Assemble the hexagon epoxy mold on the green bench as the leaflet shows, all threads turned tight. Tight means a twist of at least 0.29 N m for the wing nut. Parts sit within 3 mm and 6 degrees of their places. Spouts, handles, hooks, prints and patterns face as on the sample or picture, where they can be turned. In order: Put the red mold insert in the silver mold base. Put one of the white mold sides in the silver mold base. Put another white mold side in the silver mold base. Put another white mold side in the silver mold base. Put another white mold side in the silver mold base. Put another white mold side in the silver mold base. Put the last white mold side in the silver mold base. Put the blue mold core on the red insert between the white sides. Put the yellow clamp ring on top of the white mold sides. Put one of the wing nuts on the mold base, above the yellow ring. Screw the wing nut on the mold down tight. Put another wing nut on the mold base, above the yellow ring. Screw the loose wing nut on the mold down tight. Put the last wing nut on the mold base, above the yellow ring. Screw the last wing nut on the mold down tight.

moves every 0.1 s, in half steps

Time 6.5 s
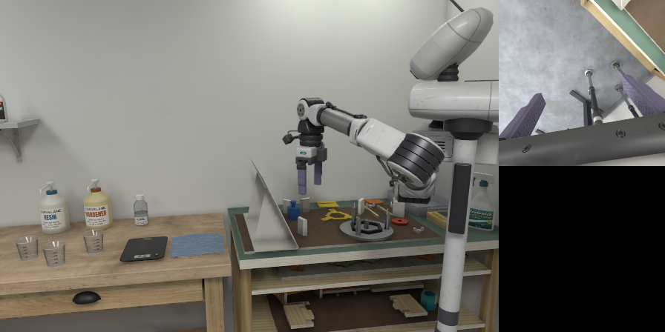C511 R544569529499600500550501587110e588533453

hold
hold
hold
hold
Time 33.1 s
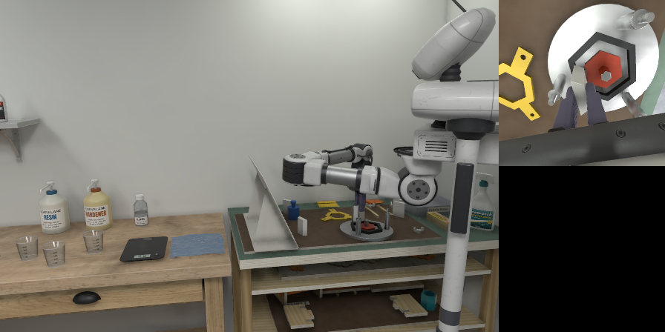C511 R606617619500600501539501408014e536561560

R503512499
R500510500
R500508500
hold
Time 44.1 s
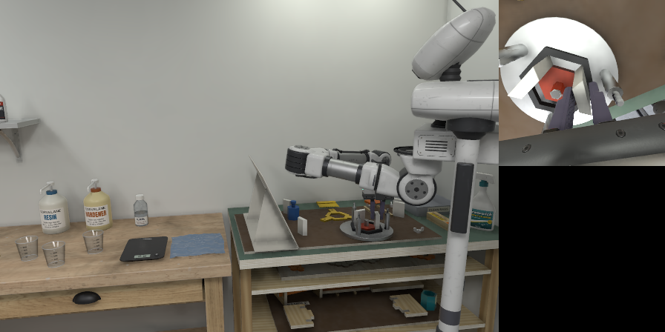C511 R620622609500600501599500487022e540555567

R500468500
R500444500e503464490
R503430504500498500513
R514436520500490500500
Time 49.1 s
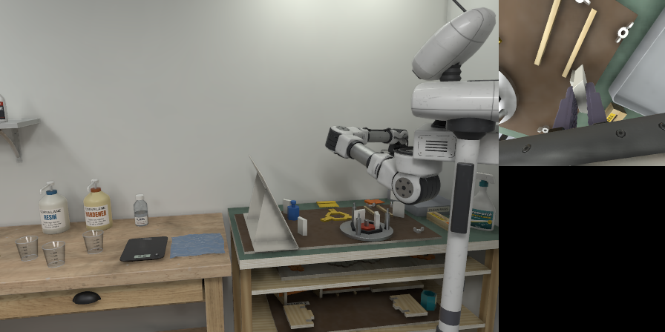C511 R654606658501600501568499574014e579543606

R415474411500494500500
R413488406497494501500e406480420
R411492405497494501500e406500416
R412492403498494499500e407522412
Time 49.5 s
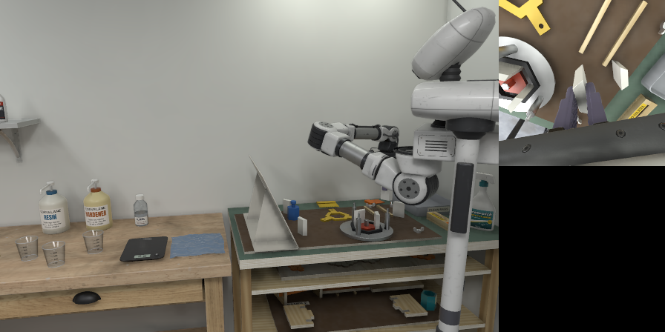C511 R637602640500600501565499576014e560539590

R411494405500494500500
R418496413500494500500
R430502425500494500500
R452510447
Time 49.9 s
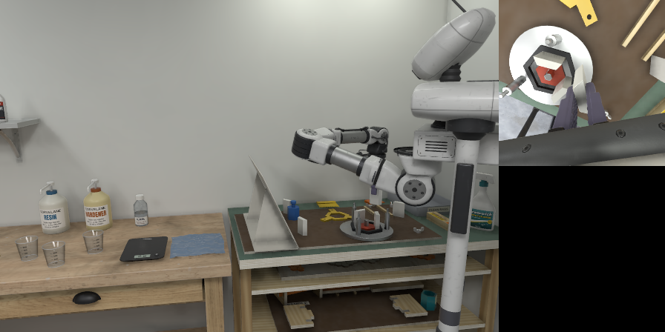C511 R620602622500600502561498579014e545543571

R470514470
R487510487
hold
hold
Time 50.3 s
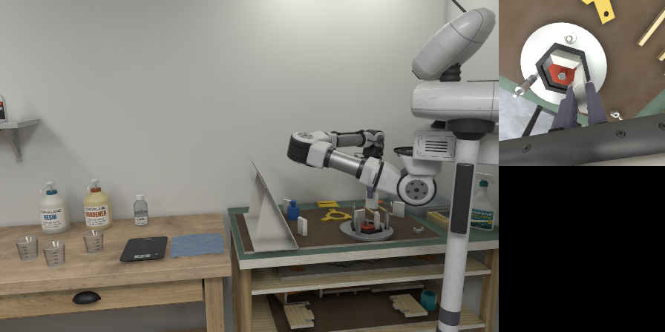C511 R616604618500600502561498579014e542544566

hold
R501512498
R499524497
R499540497
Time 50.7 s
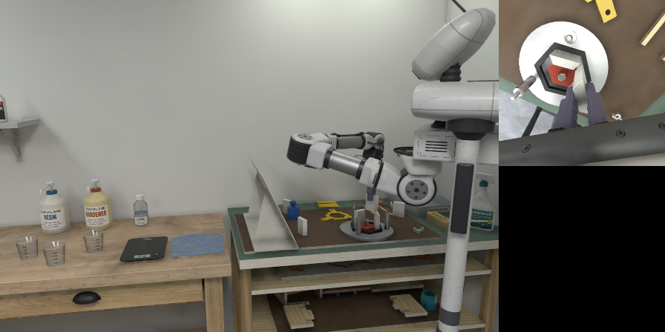C511 R616607618500600501561499579014e542545566

R498550499e499516506
R500552500
R499548497
R497536496
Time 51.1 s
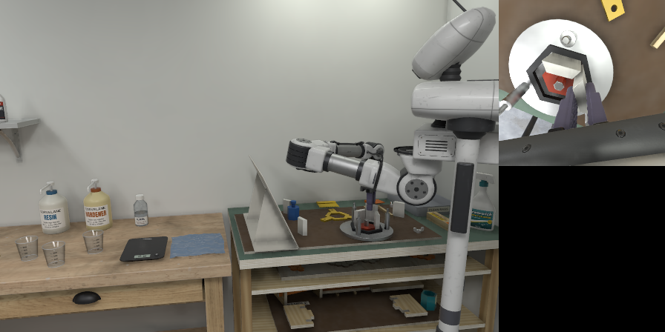C511 R616616618500600501561499579014e541549567

R497524496
R498514499
R500510500
hold
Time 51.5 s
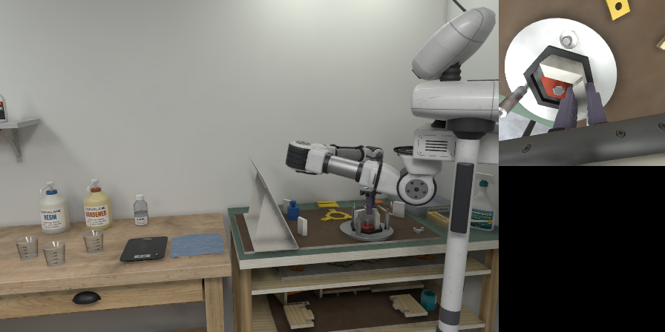C511 R616620617501600501561499579014e540551567

hold
hold
R500506500
R500512500
R500514500
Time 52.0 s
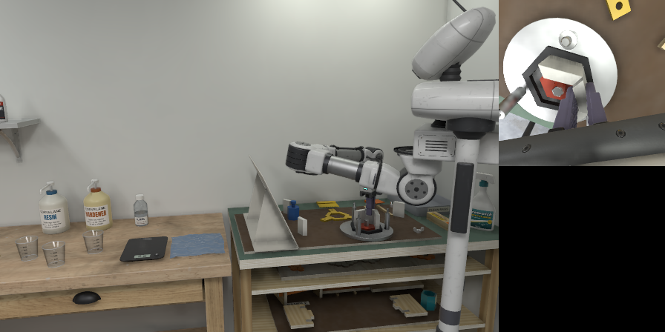C511 R616621617501600501561499579014e540552567

R500510500
hold
hold
R500504500499500502508
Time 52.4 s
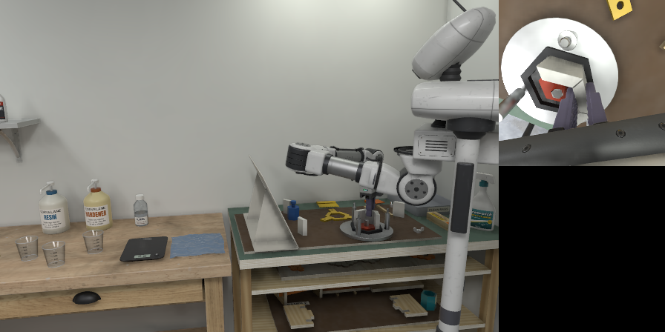C511 R616622617500600501561499579014e540553568

hold
hold
R500504500
hold
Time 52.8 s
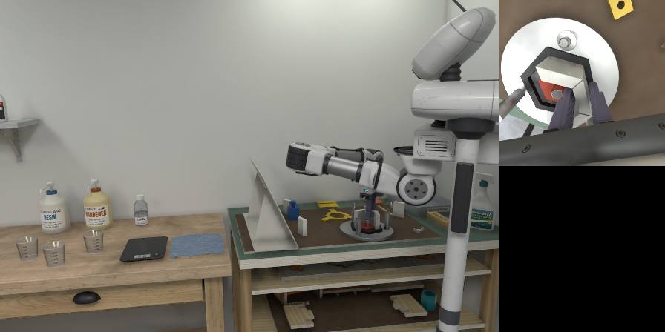C511 R616622618500600501561499579022e541553568

hold
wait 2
R500484500
R502468501500500500513e504480497
R507452508e506470501
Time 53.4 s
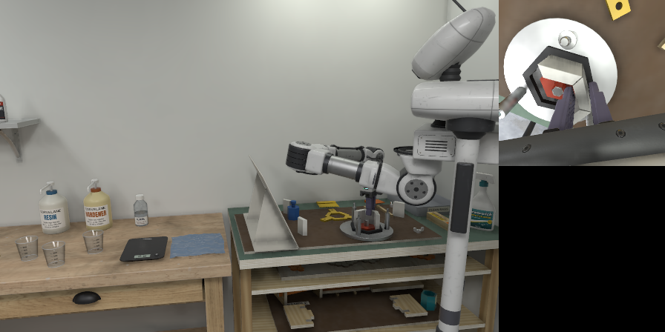C511 R616620617500600501561499579022e541551568

R520450519
R547464541498502499500
R573484560498504499500
R592500576500506500500e574502608
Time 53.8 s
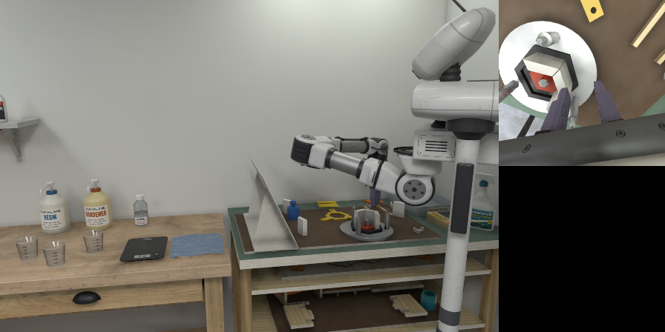C511 R624612625500600500562500578035e547548578

R600506583500506500500e586500607
R603510584500506500500e594504602
R603512584500506500500e597510593
R596516581
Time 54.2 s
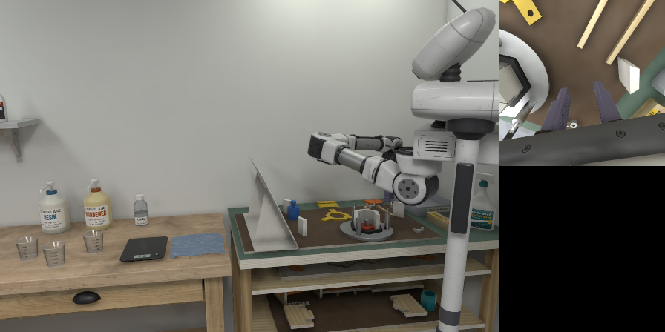C511 R644613641500600500565500576035e565548598

R585518571500504500500
R560522550
R534522530502502501500
R512514512
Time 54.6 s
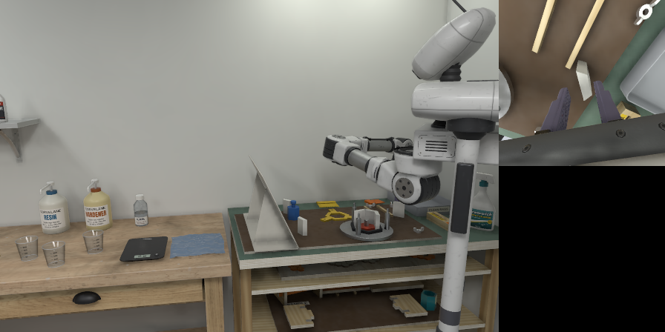C511 R657617652499600499567501575035e579553608

hold
hold
R500512500501500498491
R500526500e496504498
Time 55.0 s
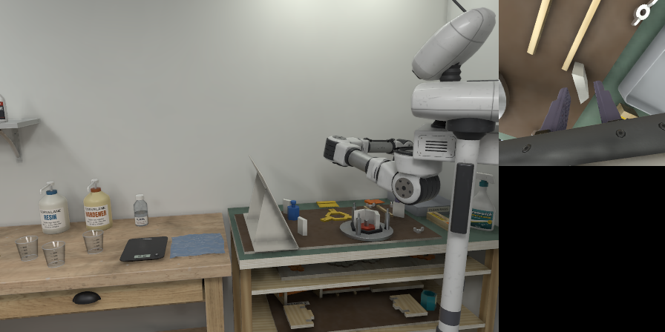C511 R658619652500600500567500575035e579553609

R500534500501500498500e497512501
R500530500e497512501
R501520498
hold
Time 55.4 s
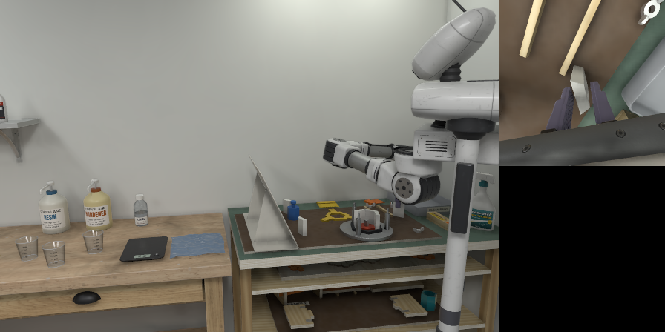C511 R658624652501600500567499575026e579555609

hold
R500498500500500500485
hold
hold
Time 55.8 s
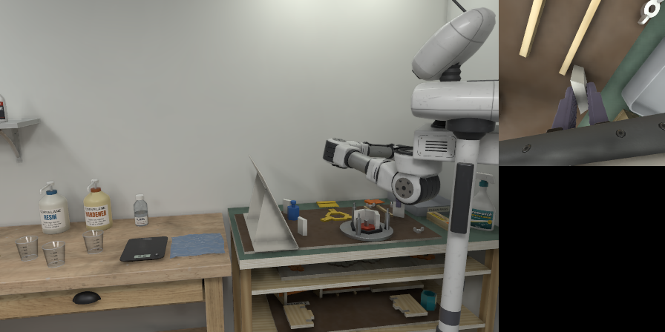C511 R658624652501600500567499575014e579556609

hold
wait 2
R500488500
R496472498
R485458486500498500500
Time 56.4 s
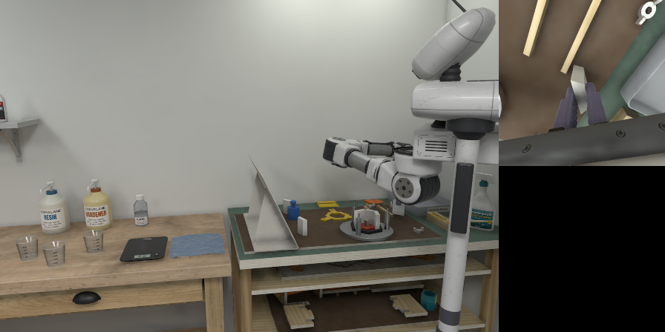C511 R657621652501600500567499575014e579555608

R467452468
R440448446500498500500e434462449
R420448427500496500500
R410450416500496500500
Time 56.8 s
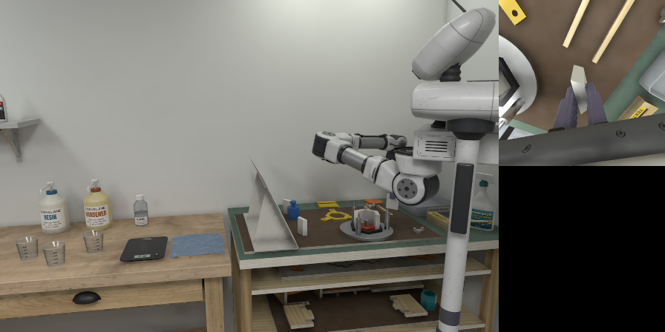C511 R645611640500600501565499576014e567548600

R407454412500496500500e407476407
R406456411498496499500e411476396
R404460410498496499500e416478385
R402464409498496499500
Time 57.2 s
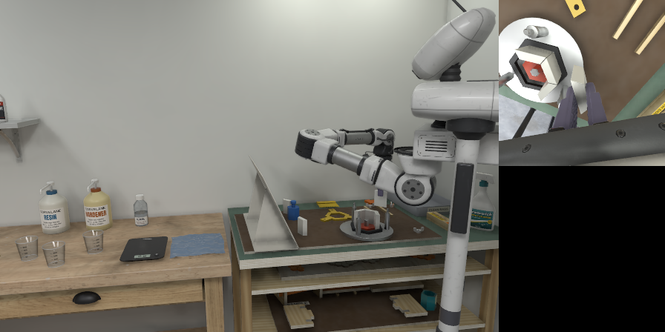C511 R626603623501600501563498578014e550543579

R402468409
R406480411498496499500
R414494417
R435520437
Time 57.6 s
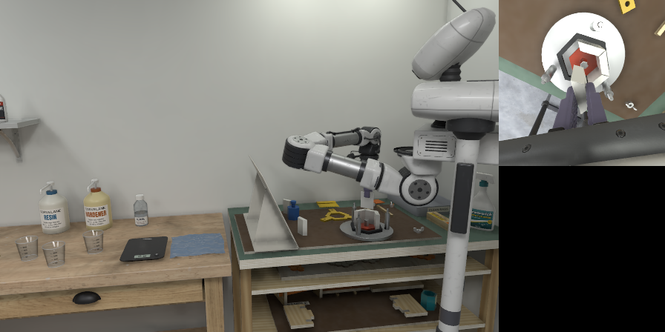C511 R608600606501600501561498579014e537546553

R458544459499498502500
R480562481e487526471
R492564494e495520493
R498556499
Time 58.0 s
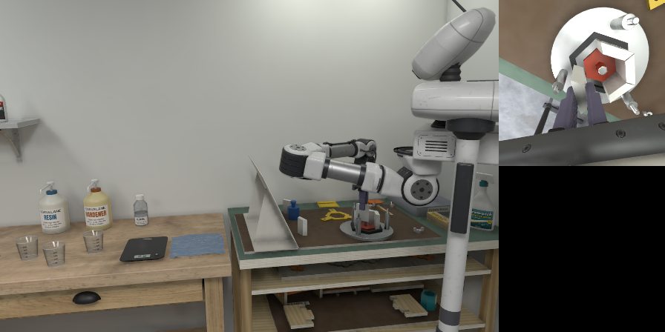C511 R604612602501600501561499579014e534551545

R500542500
R502524501
hold
hold
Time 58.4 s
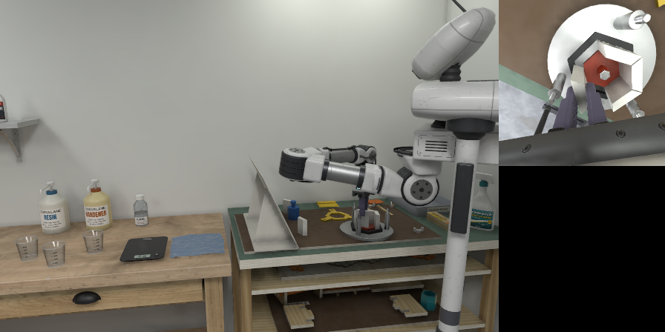C511 R605616602501600501561499579014e533554546

hold
R498504499
R499510502
R499514502
R500514500
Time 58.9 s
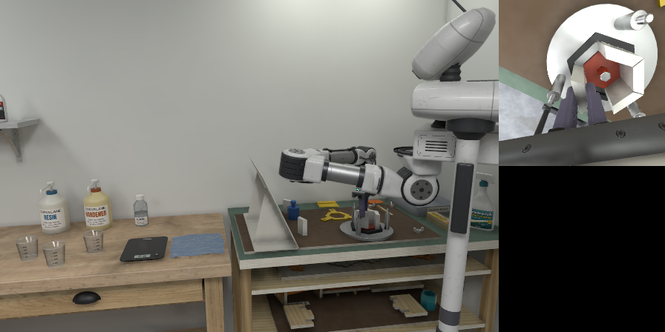C511 R605617602501600501561499579014e533554546

R500512500
R500508500
hold
hold
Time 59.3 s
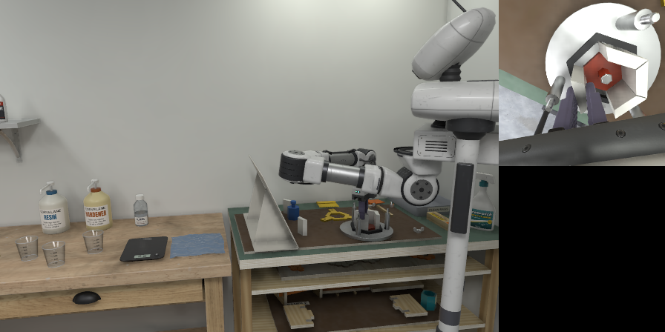C511 R604619602501600501561499579014e533555546

hold
R500506500
R500512500
R500514500
R500508500
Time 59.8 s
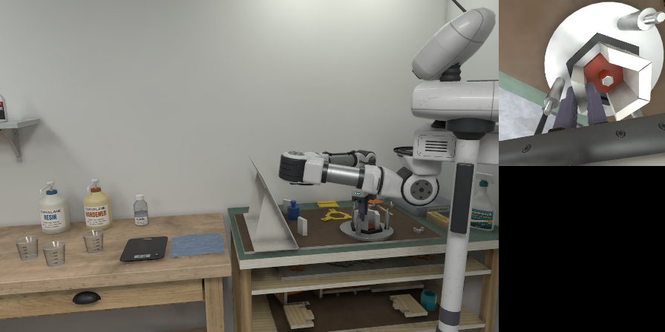C511 R604621602501600501561499579014e533556546

hold
R500502500
hold
hold
R500502500500500500508
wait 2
